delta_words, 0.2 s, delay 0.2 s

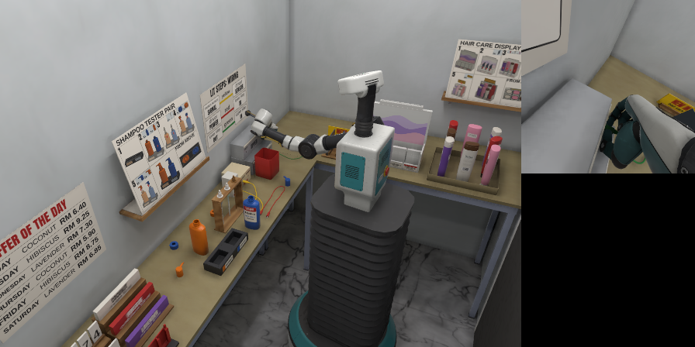R -19 1152 2026, -17 98 9, 48 0 88, 0, tips 17 35 106, 19 55 108, 7 45 62, -10 43 56, -22 42 51. Base. Camera 1264, -2 57 82, 100 4 0

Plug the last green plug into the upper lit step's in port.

R left 5 up 1 away 1 cw 3 close 1t503518489i504483488m500500500r500500501l500500501 B500500500
